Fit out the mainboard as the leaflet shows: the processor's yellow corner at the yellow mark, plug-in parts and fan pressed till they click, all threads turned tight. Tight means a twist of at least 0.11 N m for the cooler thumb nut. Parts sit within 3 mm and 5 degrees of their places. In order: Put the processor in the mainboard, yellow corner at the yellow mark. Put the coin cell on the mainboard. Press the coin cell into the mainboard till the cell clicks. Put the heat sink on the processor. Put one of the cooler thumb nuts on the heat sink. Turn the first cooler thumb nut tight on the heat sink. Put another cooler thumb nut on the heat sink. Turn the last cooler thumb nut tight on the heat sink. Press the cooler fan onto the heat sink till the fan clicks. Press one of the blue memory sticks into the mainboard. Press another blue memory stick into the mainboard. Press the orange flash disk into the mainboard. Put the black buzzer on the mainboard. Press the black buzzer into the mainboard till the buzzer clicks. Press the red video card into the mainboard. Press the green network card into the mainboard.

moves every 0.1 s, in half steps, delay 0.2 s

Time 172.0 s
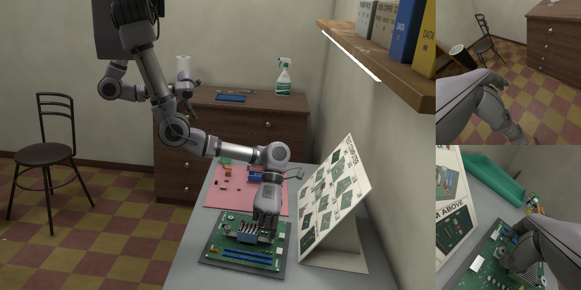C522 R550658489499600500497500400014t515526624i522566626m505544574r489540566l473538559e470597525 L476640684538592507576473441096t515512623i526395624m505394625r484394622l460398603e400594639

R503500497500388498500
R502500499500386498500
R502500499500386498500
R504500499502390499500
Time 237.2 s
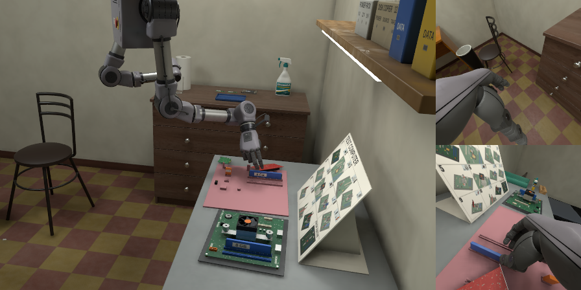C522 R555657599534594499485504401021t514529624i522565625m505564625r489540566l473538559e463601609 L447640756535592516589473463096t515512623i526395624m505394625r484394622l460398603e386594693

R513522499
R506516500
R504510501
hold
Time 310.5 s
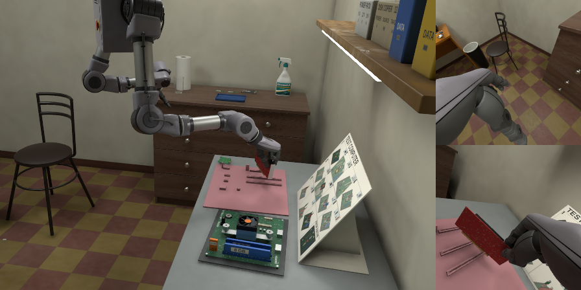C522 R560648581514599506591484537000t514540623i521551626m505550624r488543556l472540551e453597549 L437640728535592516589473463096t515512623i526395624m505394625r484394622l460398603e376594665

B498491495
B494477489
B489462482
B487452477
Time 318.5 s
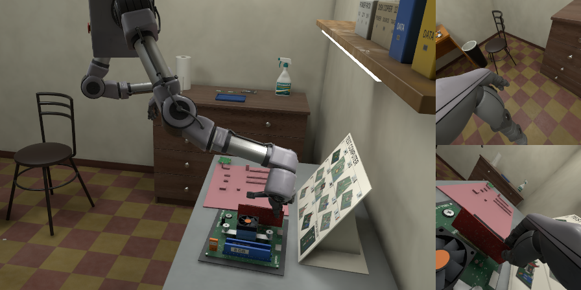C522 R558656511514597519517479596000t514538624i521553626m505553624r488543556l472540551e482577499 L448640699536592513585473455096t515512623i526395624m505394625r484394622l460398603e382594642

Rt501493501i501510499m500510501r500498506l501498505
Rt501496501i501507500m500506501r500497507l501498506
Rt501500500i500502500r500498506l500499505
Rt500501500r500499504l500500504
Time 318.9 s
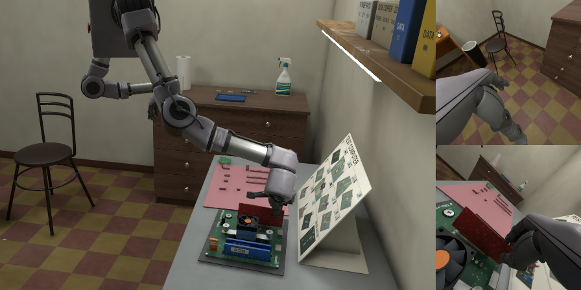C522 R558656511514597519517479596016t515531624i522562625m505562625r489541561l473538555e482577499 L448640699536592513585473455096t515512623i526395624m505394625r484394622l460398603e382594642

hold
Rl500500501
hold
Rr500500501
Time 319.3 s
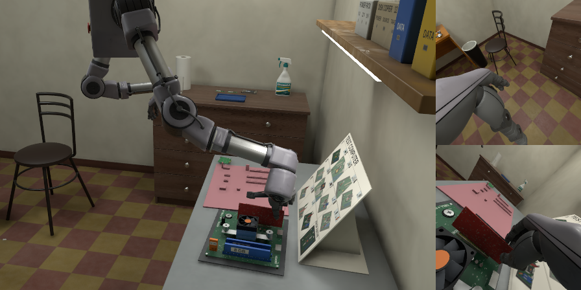C522 R558656511514597519517479596015t515532624i522562625m505562625r489540565l473538559e482577499 L448640699536592513585473455096t515512623i526395624m505394625r484394622l460398603e382594642

hold
Rt500497500i500503500m500503500
R503498503t500494500i501506500m500506500
R507498504t500491500i501509500m500509500
hold
R501500502
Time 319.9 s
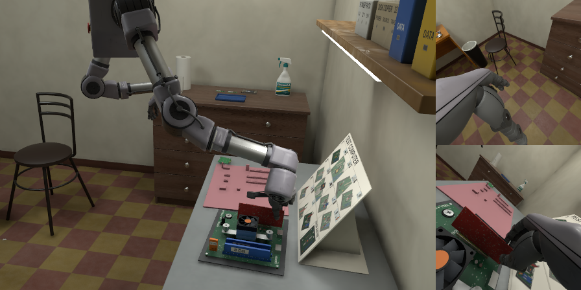C522 R558655511514597519517479596026t515527624i522567625m505567625r489540566l473538559e483577500 L448640699536592513585473455096t515512623i526395624m505394625r484394622l460398603e382594642

R500498502496500501500
R499498506491502504500
R500496510484504506500
R497494512480506507500
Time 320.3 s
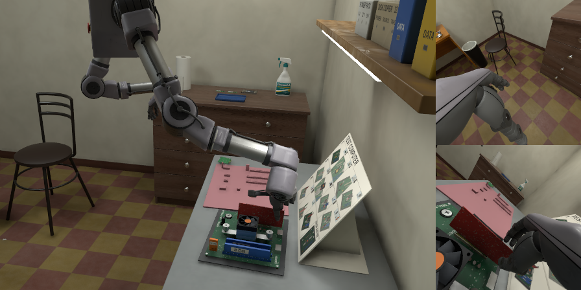C522 R559655512513598515517483597034t515523624i523571625m505571625r489540566l473538559e482577499 L448640699536592513585473455096t515512623i526395624m505394625r484394622l460398603e382594642

R489496512480504507500
R479498509484504506500
R471500507488502505500
R467502506493502502500
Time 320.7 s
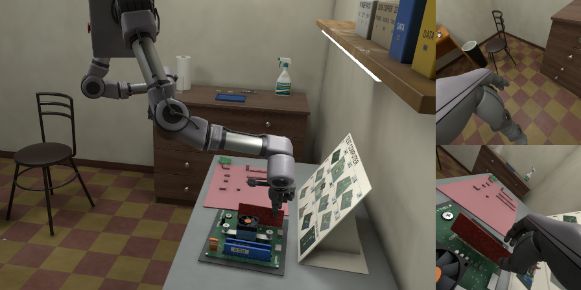C522 R556655513508600502521496598034t515523624i523571625m505571625r489540566l473538559e475580498 L448640699536592513585473455096t515512623i526395624m505394625r484394622l460398603e382594642

R466502506
R463502507
R466500506
R470500505500500500500
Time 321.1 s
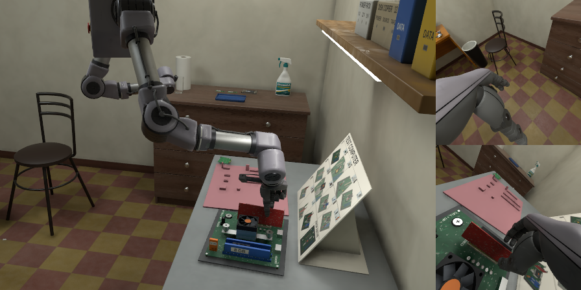C522 R549655515507600498522500598034t515523624i523571625m505571625r489540566l473538559e468580494 L448640699536592513585473455096t515512623i526395624m505394625r484394622l460398603e382594642

R478500505
R485500502
hold
hold
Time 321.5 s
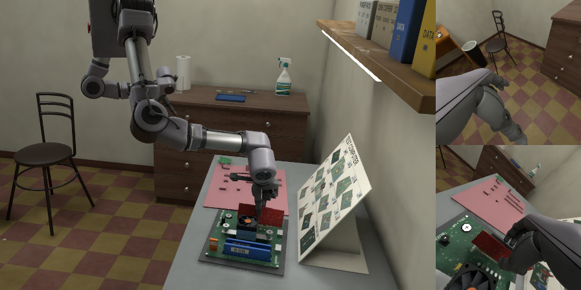C522 R544655516507600498522500598034t515523624i523571625m505571625r489540566l473538559e463579491 L448640699536592513585473455096t515512623i526395624m505394625r484394622l460398603e382594642

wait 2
R502502500t500502500i500499500m500498500
R502504500t500505500i500496500m500495500
hold
Rt500504500i500496500m500495500
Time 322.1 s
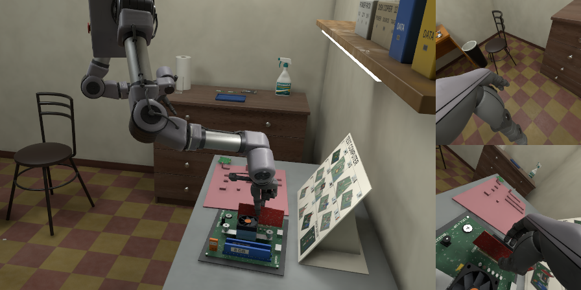C522 R544655515507600499522500598032t515523624i523571625m505570625r489540566l473538559e463579492 L448640699536592513585473455096t515512623i526395624m505394625r484394622l460398603e382594642

Rt500504500i500496500m500495500
Rt500504500i500496500m500495500
Rt500504500i500496500m500495500
Rt500504500i500496500m500495500
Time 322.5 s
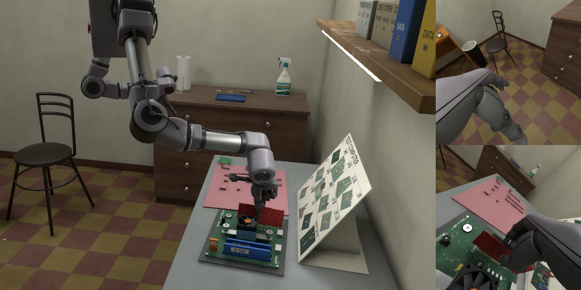C522 R544655516507600499522500598021t515529624i522565625m505564625r489540566l473538559e463579492 L448640699536592513585473455096t515512623i526395624m505394625r484394622l460398603e382594642

Rt500504500i500496500m500495500
Rt500504500i500496500m500495500
Rt500499500i500496500m500500499
Ri500496500m500500499
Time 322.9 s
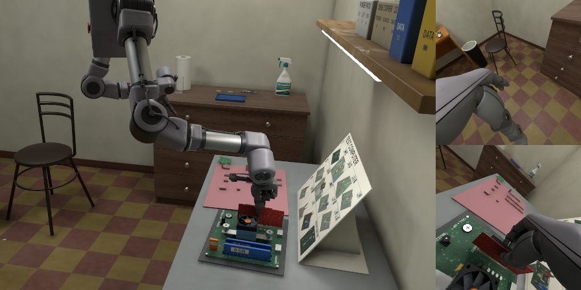C522 R544655516507600498522500598012t515533624i522560625m505559626r489540566l473538559e463579492 L448640699536592513585473455096t515512623i526395624m505394625r484394622l460398603e382594642

Ri500495500
Rt500506498i500499499m500498499
Rt502522493i499493497m500491497r500501498l500500499
Rt504534485i499486493m500485493r500500497l500500497
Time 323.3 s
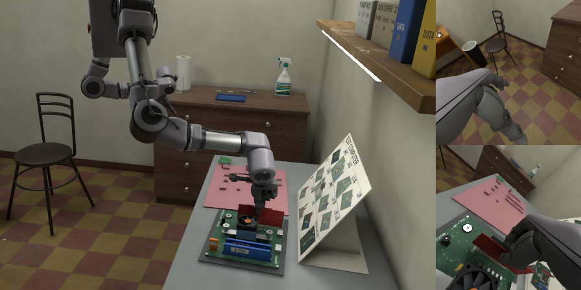C522 R544655516507600498522500598012t515531625i521557626m505559625r489540566l473538559e463579492 L448640699536592513585473455096t515512623i526395624m505394625r484394622l460398603e382594642

Rt505537481i498481491m500482490r500500497
Rt505535482r500500497
Rm500482490r500500497l500500498
R500500500500500498500r500500497l500500498
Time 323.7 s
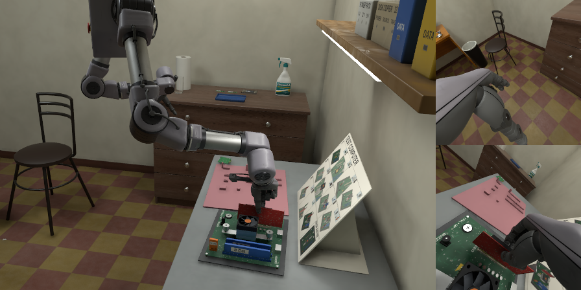C522 R544655516507600498522500598007t515536624i521557625m505557625r489540563l473538556e463579492 L448640699536592513585473455096t515512623i526395624m505394625r484394622l460398603e382594642

R499500498503498497500r500500497l500500498
R497500497503498495500r500501497l500501498
R497500497503498495500
Rr500501498l500501498
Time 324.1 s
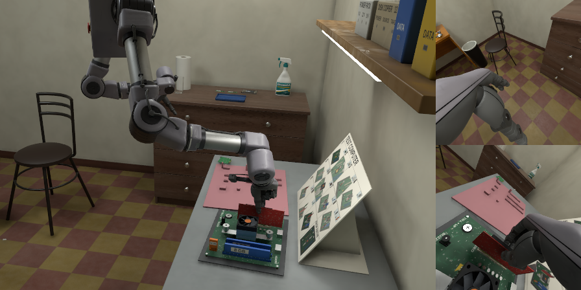C522 R544655515508600500521498598006t515536624i521557625m505557625r489540559l473538554e463578491 L448640699536592513585473455096t515512623i526395624m505394625r484394622l460398603e382594642

hold
hold
R498502500r500501499l500501499
R497506497t506538479i498479490m500480488
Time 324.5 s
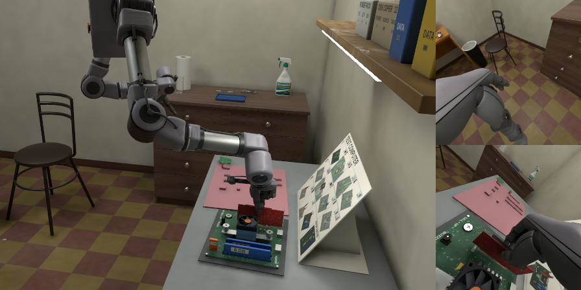C522 R544655515510599501521497598006t515536624i521557625m505557625r488541557l472539552e462578490 L448640699536592513585473455096t515512623i526395624m505394625r484394622l460398603e382594642

R494512499i498478490m500479488r500501499
R492516498r500501499
Rt507538479
R492516498
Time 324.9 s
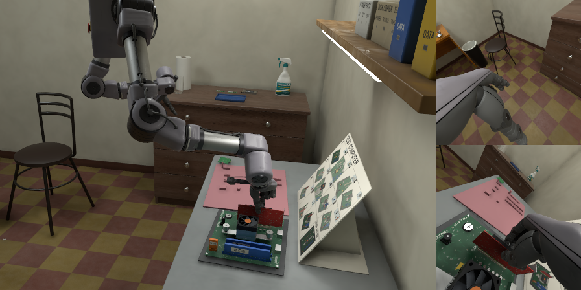C522 R544656515511599501520497598006t514537623i521558625m505557625r488543556l472540551e462578490 L448640699536592513585473455096t515512623i526395624m505394625r484394622l460398603e382594642

hold
Rt506539478i498478490m500480489
hold
R491518496
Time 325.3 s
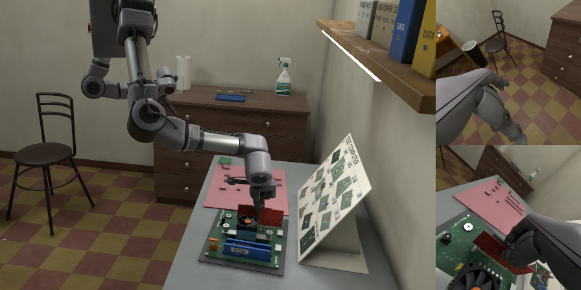C522 R544656515511599501520497598006t514537623i521558625m505558625r488543556l472540551e462578490 L448640699536592513585473455096t515512623i526395624m505394625r484394622l460398603e382594642

R489522495
R487526495
R484528496
R484528496
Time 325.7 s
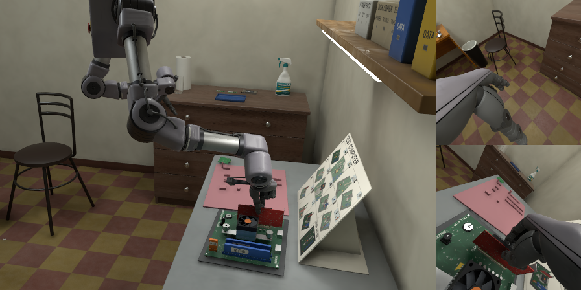C522 R544656515511599501520496598006t514537623i521558625m505558625r488543556l472540551e462578490 L449640699536592513585473455096t515512623i526395624m505394625r484394622l460398603e382594642

hold
hold
hold
R486526490t507538478i498476489m500477488
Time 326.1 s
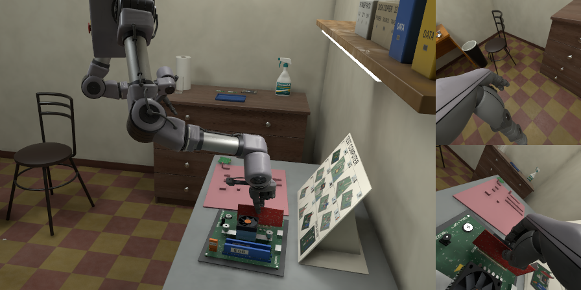C522 R544656515512599501520496598006t514539622i522559626m505559625r488543556l472540551e461578490 L449640699536592513585473455096t515512623i526395624m505394625r484394622l460398603e382594642

Rt507539476i498475488m500477487
R486524490m500476487
hold
hold
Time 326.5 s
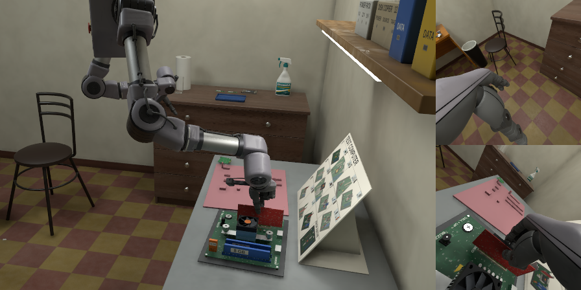C522 R544656515512599502520496598006t514539622i522560626m505560625r488543556l472540551e461578490 L449640699536592513585473455096t515512623i526395624m505394625r484394622l460398603e382594642

R490518491
R492512492
R496508493
R497504495
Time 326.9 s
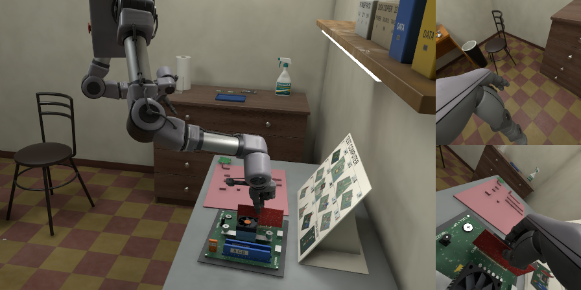C522 R543656515511599502521496598006t514539622i522560626m505560625r488543556l472540551e461577490 L448640699536592513585473455096t515512623i526395624m505394625r484394622l460398603e382594642

R499502496
hold
hold
hold
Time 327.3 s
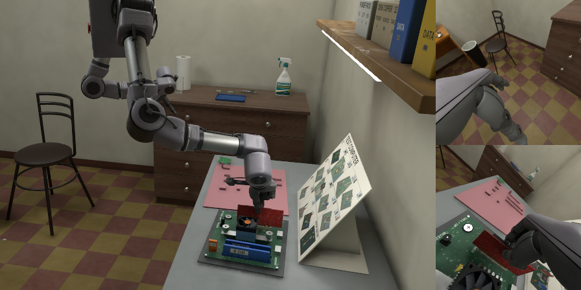C522 R543656514511599501521496598006t514539622i522560626m505560625r488543556l472540551e462577490 L448640699536592513585473455096t515512623i526395624m505394625r484394622l460398603e382594642

R497504495504500499500
R498504493509500498500
R496504491511500499500
R496504491511500499500
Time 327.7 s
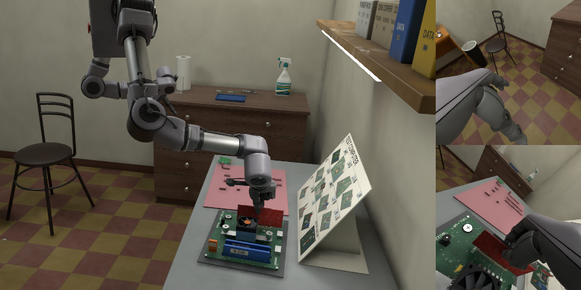C522 R543656514512599504521493598006t514539622i522560626m505560625r488543556l472540551e462577489 L448640699536592513585473455096t515512623i526395624m505394625r484394622l460398603e382594642

R496504493511500499500
R498504493509500498500
R497504495
hold
